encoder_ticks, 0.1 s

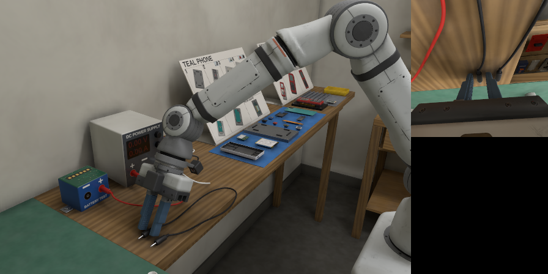R joints -35 31 96 39 41 -83, 515 434 17, 0 50 -86, -100 -2 -1, 24. Torso joints 331. Camera 65 828 454, 57 -73 -37, -79 -61 0
1647,2404,3138,2488,2518,1102,24,331

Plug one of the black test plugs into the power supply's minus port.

1647,2404,3138,2488,2518,1102,0,331
